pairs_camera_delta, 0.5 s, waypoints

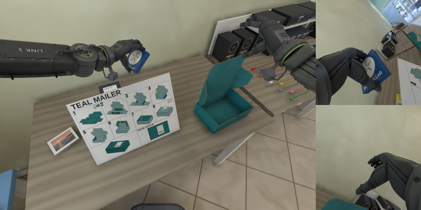R 262 -195 446, -24 -21 95, -17 -95 -25, 77, tips 13 -6 105, 18 84 105, 4 84 105, -10 84 102, -23 83 88. L -83 -172 557, 35 14 93, -53 84 7, 81, tips 12 9 103, 18 -87 104, 3 -86 105, -11 -86 102, -23 -84 88. Base. Head 0 52. Camera 1485, 0 -61 -79

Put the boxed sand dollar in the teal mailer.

R: position x=+1 y=+0 z=+0 rotation rx=+0.0 ry=-0.1 rz=+0.0 grip=-1 thumb thumb_x=+1 thumb_y=+0 thumb_z=+0 index index_x=+0 index_y=+0 index_z=+0 middle middle_x=+0 middle_y=+0 middle_z=+0 ring ring_x=+0 ring_y=+0 ring_z=+0 little little_x=+0 little_y=+0 little_z=+0 | L: position x=+146 y=+89 z=-40 rotation rx=-11.7 ry=-33.3 rz=-7.3 grip=-12 thumb thumb_x=-1 thumb_y=-18 thumb_z=+3 index index_x=+0 index_y=+9 index_z=+2 middle middle_x=+0 middle_y=+8 middle_z=+1 ring ring_x=+0 ring_y=+6 ring_z=+1 little little_x=+0 little_y=+0 little_z=+0 | base forward=+0 left=+0 turn_left=+0.0
